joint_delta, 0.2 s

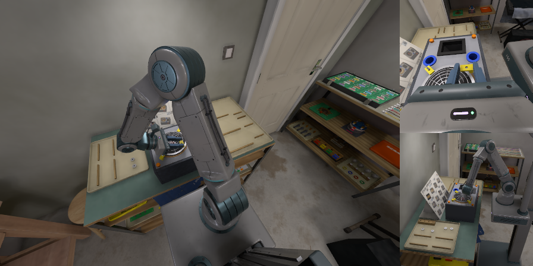R joints -5 29 37 126 -51 92 -13, 373 49 1078, -2 -86 -51, -100 3 0, 31. Torso joints 593. Base. Camera -7 118 1600, 58 -27 -77, -42 -91 0

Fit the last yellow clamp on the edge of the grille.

R494513493504495503513469 B500500500
